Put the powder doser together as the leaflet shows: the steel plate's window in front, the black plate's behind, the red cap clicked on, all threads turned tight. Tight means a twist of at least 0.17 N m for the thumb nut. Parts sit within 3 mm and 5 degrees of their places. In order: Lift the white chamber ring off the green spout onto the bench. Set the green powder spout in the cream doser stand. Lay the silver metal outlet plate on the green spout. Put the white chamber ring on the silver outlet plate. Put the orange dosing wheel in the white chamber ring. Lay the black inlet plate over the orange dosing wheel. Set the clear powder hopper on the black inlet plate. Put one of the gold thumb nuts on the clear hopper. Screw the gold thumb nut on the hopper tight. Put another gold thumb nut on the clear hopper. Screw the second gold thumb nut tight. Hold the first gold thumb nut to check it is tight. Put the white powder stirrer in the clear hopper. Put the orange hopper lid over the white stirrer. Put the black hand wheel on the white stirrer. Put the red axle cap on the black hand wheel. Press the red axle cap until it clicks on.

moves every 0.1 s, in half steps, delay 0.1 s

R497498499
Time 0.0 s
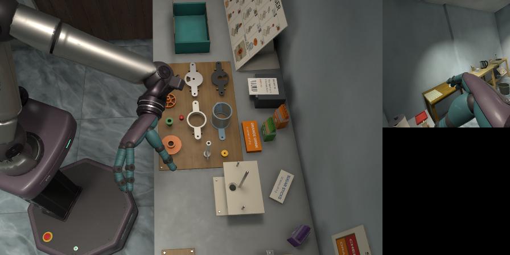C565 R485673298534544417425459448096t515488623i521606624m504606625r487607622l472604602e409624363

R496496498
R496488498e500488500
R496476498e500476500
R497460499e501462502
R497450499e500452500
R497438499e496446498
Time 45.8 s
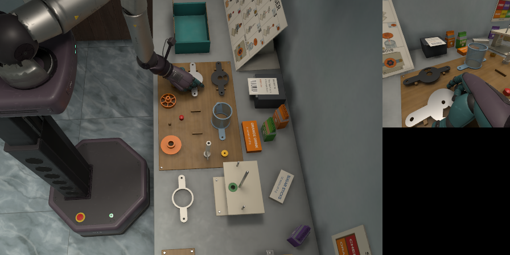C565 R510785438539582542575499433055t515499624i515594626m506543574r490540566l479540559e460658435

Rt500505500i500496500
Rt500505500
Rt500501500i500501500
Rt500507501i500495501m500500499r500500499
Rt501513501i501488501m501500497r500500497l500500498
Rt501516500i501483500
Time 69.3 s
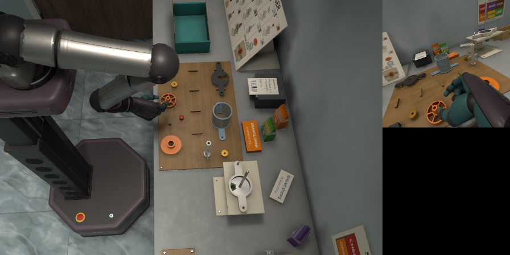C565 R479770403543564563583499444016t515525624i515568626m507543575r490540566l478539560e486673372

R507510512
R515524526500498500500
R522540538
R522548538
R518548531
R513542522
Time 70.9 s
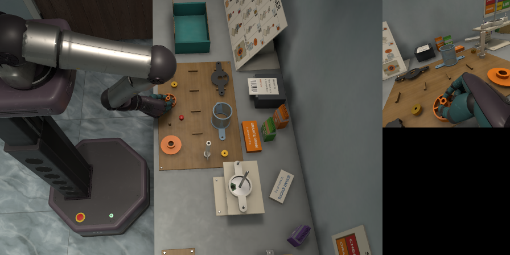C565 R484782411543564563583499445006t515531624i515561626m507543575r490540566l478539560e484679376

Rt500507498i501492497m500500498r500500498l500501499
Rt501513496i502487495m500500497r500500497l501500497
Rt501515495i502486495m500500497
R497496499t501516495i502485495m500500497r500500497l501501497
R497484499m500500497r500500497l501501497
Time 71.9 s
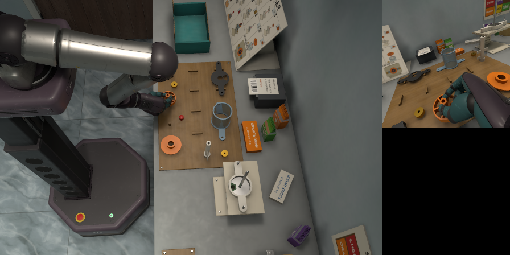C565 R484776411543565563583499445004t515533624i516558626m507544568r490540560l479540554e485675376

R499494498i502485494m500500497r500501498l500501498
hold
R499498498m500501497r499501498
R500498496
R507488484r499501499l500501499
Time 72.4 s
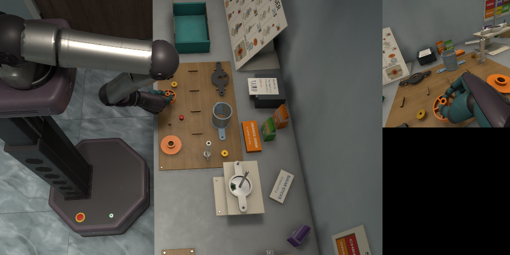C565 R484774411543565563583499445004t515532624i516558626m507544564r490541557l479541552e486673375

R519474468
R534454448502504499500
R545440430502508499500r500502499
R552430419500512500500
R554426413500516500500
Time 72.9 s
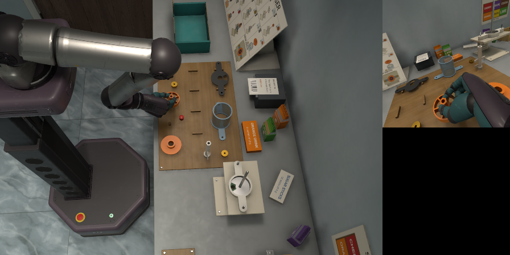C565 R489768404544564563582499443004t515532624i516558626m507545563r490542556l478542551e488665370

R554424413500518500500
R554424413500522500500e493398453
R554424413500524500500
R554424413499524498500
R553424412499526498500
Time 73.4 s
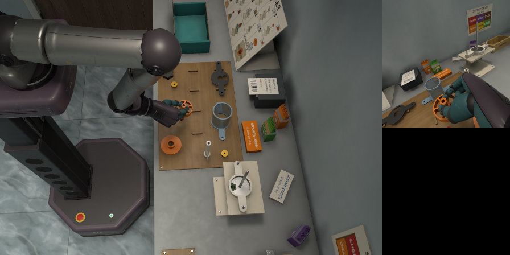C565 R502752385552564556574500432004t515532624i516558626m507545563r490543555l478542551e487643359

R553426412500526500500
R553426412500528500500t503515495
R553426412500528500500
R553428412500532500500
R553430412500532500500
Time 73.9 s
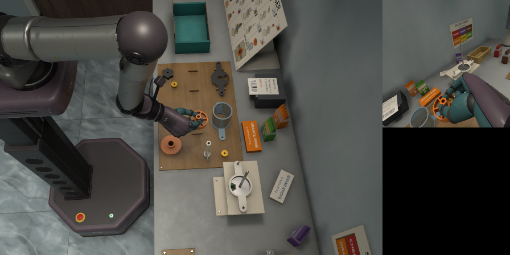C565 R514736366562564545559499419004t516532624i516558626m507545563r490543555l478542551e481622350

R554432411500534500500
R556434410500536500500
R558438409500540500500
R560442408500540500500
R561452407500542500500
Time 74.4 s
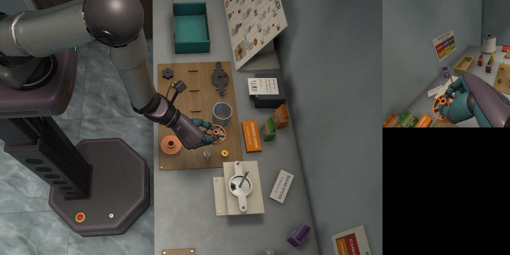C565 R526722346572564528536500407004t516532624i516558626m507545563r490543555l478542551e471605348

R565460405499542498500
R566474406500540500500
R564484412500536500500
R554494429500528500500
R539498447498518501500
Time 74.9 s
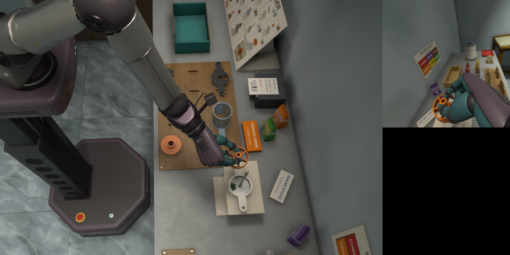C565 R541715325577564506508500400004t516532624i516558626m507545563r490543555l478542551e469601350

R521500469498510501500
hold
hold
hold
hold
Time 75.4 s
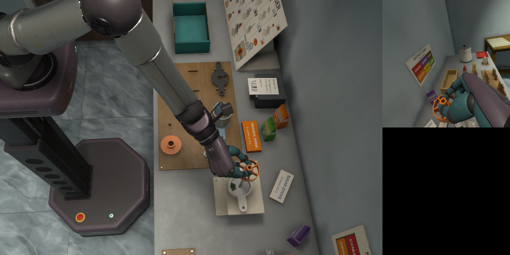C565 R546715317577564499499499400004t516532624i516558626m507545563r490543555l478542551e471603351

hold
hold
R497500502
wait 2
R498498501500498500500
R497498499500496500500
R499498498500494500500
R499500498500494500500
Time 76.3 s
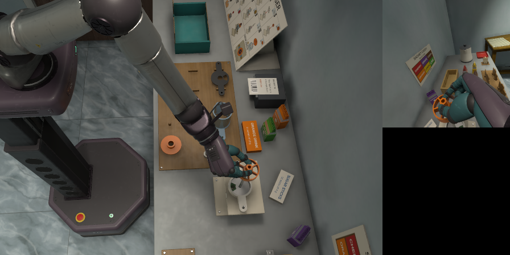C565 R546715318576564499500499400004t516532624i516558626m507545563r490543555l478542551e471603351

R499500498502494499500
hold
R499502498500496500500
R500506500
R498514501
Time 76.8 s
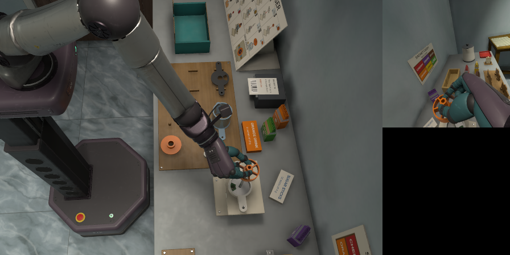C565 R546715318577564503504500400004t516532624i516558626m507545563r490543555l478542551e471603349

R497516499
R497518499
R497522499
R498536501
R498550501
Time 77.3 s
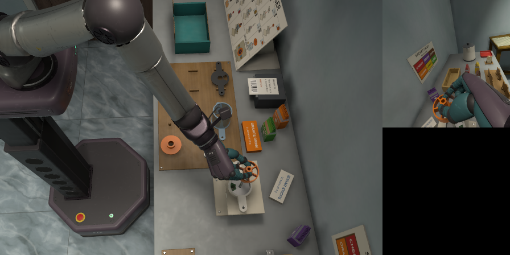C565 R546719318576565503504499400004t516532624i516558626m507545563r490543555l478542551e472606348

R498568501
R497580499
R496590500
R497590499
R498588501
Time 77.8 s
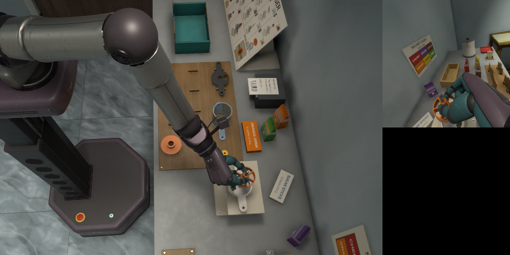C565 R547733318576565503504499400004t516532624i516558626m507545563r490543555l478542551e478619346

R498580501
R496562500
R496546500
R497530499
R498524501
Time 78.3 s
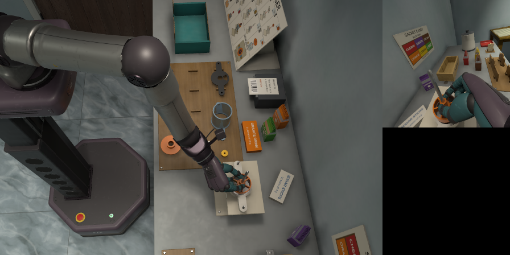C565 R546750318576565503504499400004t516532624i516558626m507545563r490543555l478542551e483634344

R498522501
R498522501
R497516499
Rt501512497i502489497
Rt500504499i500496499
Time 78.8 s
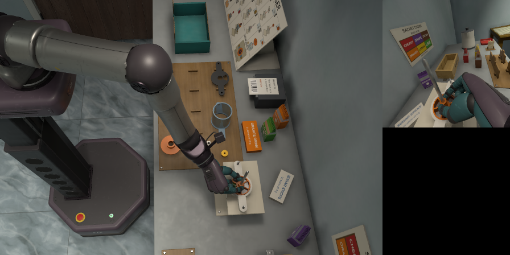C565 R547755318576565503505499400004t516532624i516558626m507545563r490543555l478542551e483639344

Rt500499500i500501500
Rt500497500i499503500
R498500501t500495500i499505500
Rt499493499i499510499m500499505r500498504l500498504
Rt500496500i500507499m500499504l500499503
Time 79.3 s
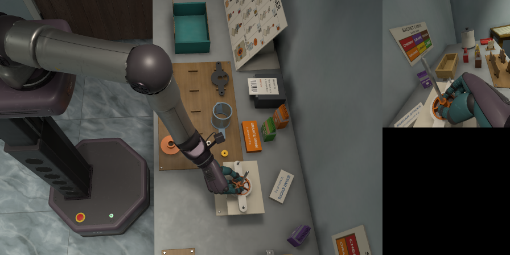C565 R546755318576565503504499400009t516529624i515561626m507545563r490543555l478542551e483639344

Rt500499500m500499508r500498507l501498506
Rt500501500m500500504
Rm499501504r500500502l500500503
Rm499500502r500500502l500500502
Rm500500502r500500502l500500502
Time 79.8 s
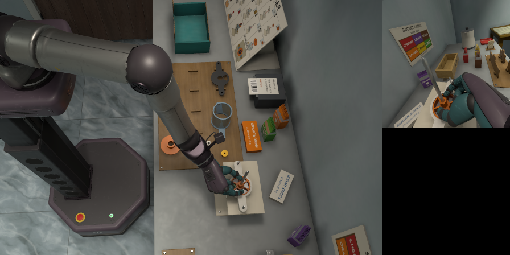C565 R546755318576565503504499400015t515526624i515568625m506544571r490541563l478540557e483639344

Rm500500502l501499502
Rm500500502r500500502
R494498501m500500502
R479496512r500499501
R462494527500498500500
R445490557501492502500
R440486584499486503500
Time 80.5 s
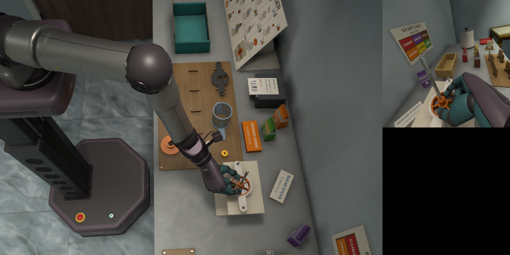C565 R544755319576565503505499400015t515526624i515568625m506543574r490540566l479539559e483638345

R445484608499480505500
R455488618499478505500
R468490625500476507500
R475494628500476507500t500492500i500507500
R480496629498476508500t500480500i500519500
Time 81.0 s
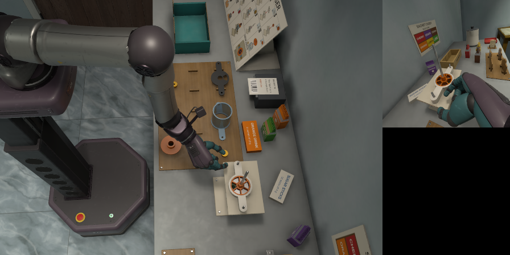C565 R533752341573567513518499402015t515526624i515568625m506544574r490540566l479539559e485633353

R486498631497474506500t500471500i500528500
R490502631497474506500i500523500
R490506631498474508500
R492510630498474508500
R494512629498472508500
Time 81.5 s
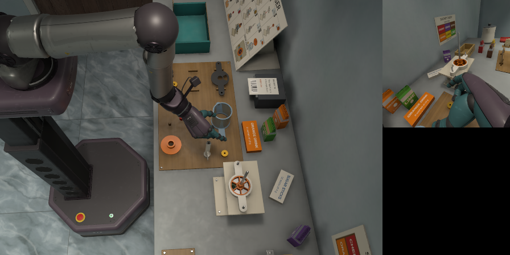C565 R530753370565572524536499407058t515497624i515597625m506544574r490540566l479539559e486632367

R495518630495472507500
R495522628495472507500
R496528629495472507500
R496534625495472507500
R498540624495472507500
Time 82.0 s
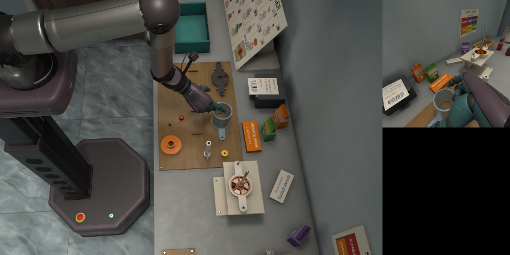C565 R529757399555576534554499416060t515496624i515598625m506544574r490540566l479539559e486635382

R498548619495472507500
R503554612495474507500
R504558602494476506500
R507554579496480505500
R507542556497486502500
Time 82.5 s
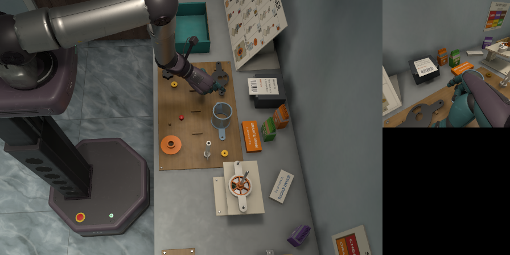C565 R529768425543581541570499428060t515496624i515598625m506544574r490540566l479539559e485645396

R504524528
R502510511
hold
hold
hold
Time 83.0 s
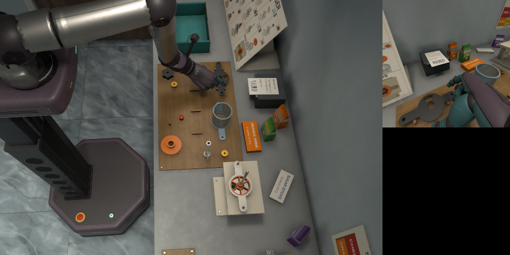C565 R530774432539582542574498433060t515496624i515598625m506544574r490540566l479539559e484651400

hold
hold
hold
R498496497
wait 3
R509510511
R520522523
R528538532
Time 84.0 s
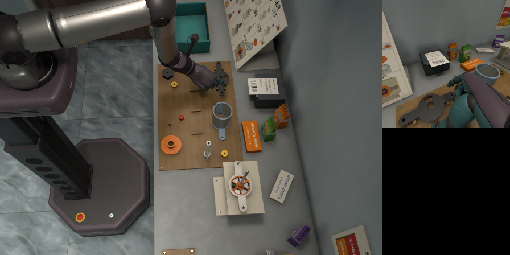C565 R531774432540582542574498433060t515496624i515598625m506544574r490540566l479539559e484651400

R528546532
R522548526
R516542519
R508526509
hold
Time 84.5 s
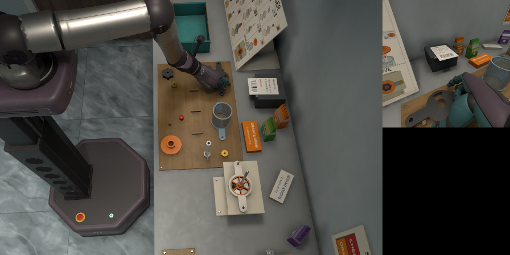C565 R536784439539582542574499433060t515496624i515598625m506544574r490540566l479539559e482662404

R500500500500498500500
Rt500507500i500494500
hold
Ri500495500
Rt500506500i500495500
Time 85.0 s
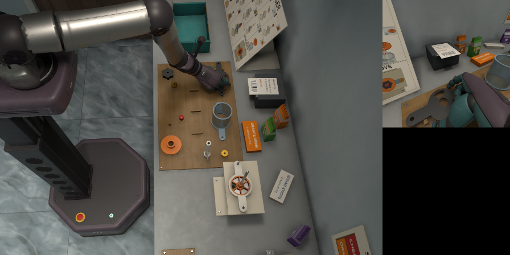C565 R537785439539582542575499433053t515501624i515593625m506544574r490540566l479539559e481664404

Rt500506500i500494500
Rt500503500i500498500
Rt500508501i500493501m500500499r500500499l500500499
Rt500514501i500488501m500500497r500500497l500500497
R499496498t501516500i501484500l501500497
R499484498m500500497r500500497
R499470498i501484500m500500497r500500497l501501497
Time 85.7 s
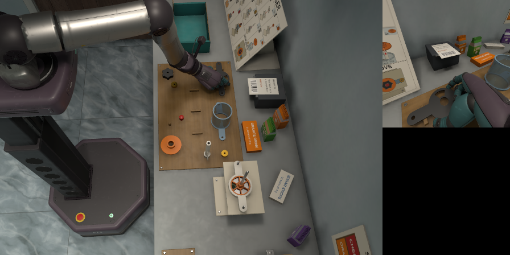C565 R537785439539582542575499433047t515505625i515591625m506544572r490540563l479539557e481664404

R499458498m500500497
R497456499i500485500m500500497r500500497
R497468499m500500497r500501497l500500498
hold
R498494497t500516499m500500497r500501498l500501498
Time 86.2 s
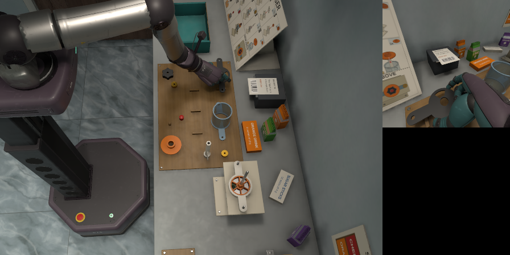C565 R537779440539582542575499433047t516505625i515590625m506544568r490540560l479540554e482657403

hold
hold
R502484483m500501498r500501499l500501499
R504466467
R510440446
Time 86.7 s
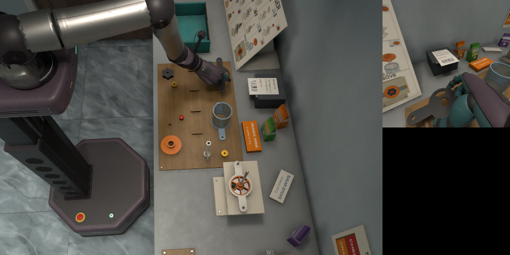C565 R537777438539582542575499433048t515505624i515590625m506544564r490541557l479541552e482656403

R510422429t500515500r499501499
R510410418
R508408410
R506408406
R506410404
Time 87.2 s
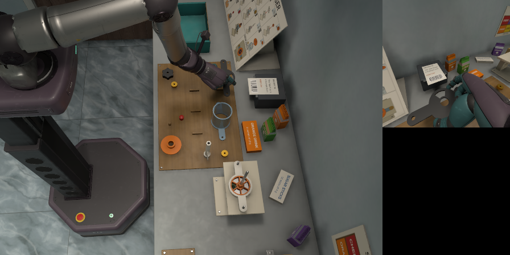C565 R539762425539582542575498433048t515505624i515590625m506545563r490542556l478542551e485639393

R505412402
R506414399
R505418398
R506422395
R506426390
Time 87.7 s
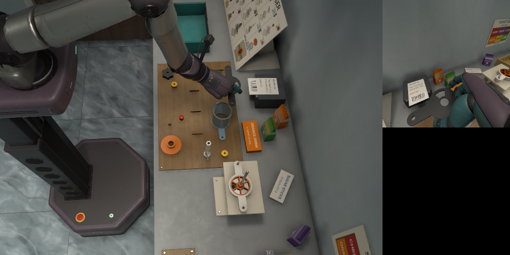C565 R541742402539582542575498433048t515505624i515590625m506545563r490542556l478542551e482620377

R506430388
R505434386
R506440383
R507446380500498500500
R506450379
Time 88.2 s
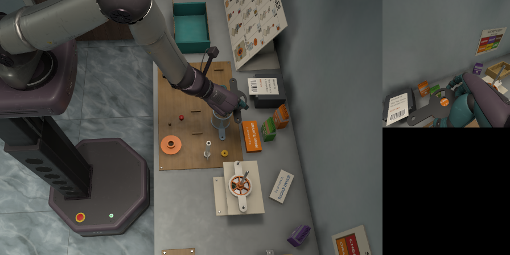C565 R543727378539582542575499433048t515505624i515590625m506545563r490542556l478542551e475606360

R507456376
R506462374
R506472371
R506480371
R508488370502498499500
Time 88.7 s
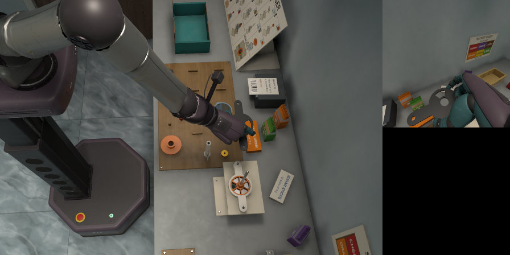C565 R544719351538582542575499434048t515505624i515590625m506545563r490542556l478542551e465600341

R508494370
R507504373
R506510383
R506514406
R506512431
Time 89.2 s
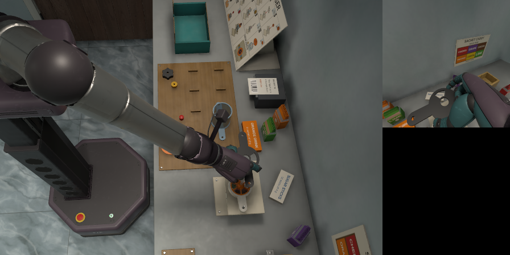C565 R546719327538582543576499435048t515505624i515590625m506545563r490542556l478542551e454606318

R503506461
R500502484
hold
hold
hold
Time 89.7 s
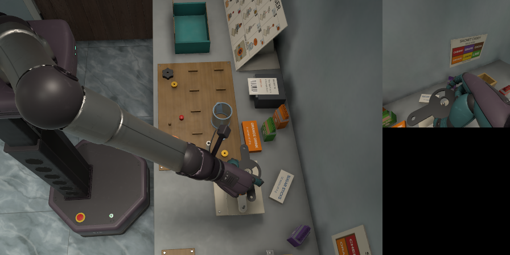C565 R547721317538582543576499435048t515505624i515590625m506545563r490542556l478542551e450612310

hold
R498498504
R497498506
hold
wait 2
R498506501
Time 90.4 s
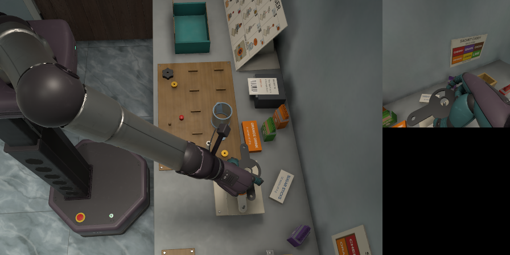C565 R547721318538582543576499435048t515505624i515590625m506545563r490542556l478542551e450612311

R501518502500502500500
R501540502
R501558502
R499576503
R498586501
